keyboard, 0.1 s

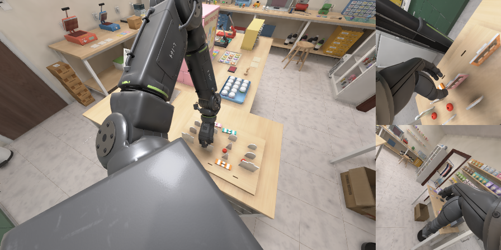R 549 161 -134, 32 92 21, 78 -38 50, 81, tips 13 -10 103, 18 89 104, 3 90 105, -11 90 102, -24 88 86. L 92 530 300, 35 94 3, 46 -20 87, 31, tips 13 -18 105, 20 -61 106, 6 -61 105, -8 -33 55, -18 -33 50. Base. Head 57 54. Camera 1473, 0 80 59, 100 0 0

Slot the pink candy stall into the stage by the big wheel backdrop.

-
